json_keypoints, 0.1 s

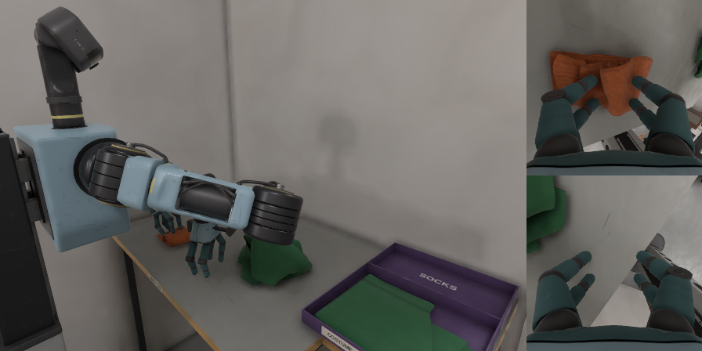R 289 -139 116, 0 0 -100, -91 -42 0, 59, tips 19 -38 131, 19 37 131, -19 37 131, -19 -37 131. L 388 277 42, 11 -49 -87, 19 -85 50, 45, tips 18 31 131, 19 -30 131, -19 -30 131, -19 30 131. Base. Camera -105 -785 574, 66 70 -27, 72 -69 -3
{"right": {"points": [288.4, -139.3, 235.7, 324.3, -122.3, 115.9, 252.9, -155.3, 115.6], "thumb": [18.8, -37.5, 131.0], "index": [18.6, 37.3, 131.2], "middle": [-18.6, 37.4, 131.0], "ring": [-18.6, -37.4, 131.1]}, "left": {"points": [375.4, 335.3, 145.6, 394.6, 249.5, 57.7, 382.3, 304.3, 25.4], "thumb": [18.3, 30.9, 131.3], "index": [18.6, -30.1, 131.1], "middle": [-18.6, -30.3, 131.1], "ring": [-18.6, 30.2, 131.2]}, "base": [0.0, 0.0, 0.000]}

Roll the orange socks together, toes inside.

{"right": {"points": [288.2, -139.5, 235.7, 324.4, -122.3, 115.8, 252.4, -155.6, 115.6], "thumb": [18.8, -37.4, 131.1], "index": [18.6, 37.7, 131.2], "middle": [-18.6, 37.5, 131.1], "ring": [-18.6, -37.1, 131.1]}, "left": {"points": [380.9, 321.1, 154.3, 394.7, 245.1, 56.3, 383.6, 307.5, 30.3], "thumb": [18.3, 31.7, 131.3], "index": [18.6, -32.6, 131.1], "middle": [-18.6, -32.6, 131.1], "ring": [-18.6, 32.7, 131.2]}}
